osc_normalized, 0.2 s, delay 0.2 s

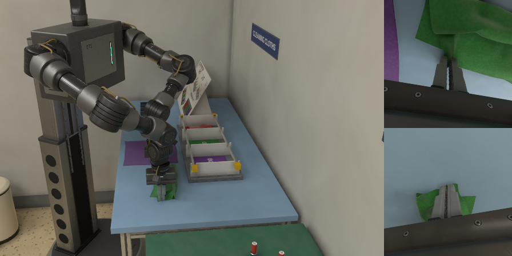R 494 -173 814, 0 0 -100, -86 -51 0, 2. L 381 -13 814, 0 -1 -100, 51 -86 1, 6. Base. Camera 1083 -1252 1662, -36 84 -41, 92 40 1

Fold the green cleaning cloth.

[0.003, 0.000, 0.056, 0.000, 0.000, 0.000, 0.92, 0.001, 0.001, 0.053, 0.000, 0.000, 0.000, 0.97, 0.000, 0.000, 0.000]
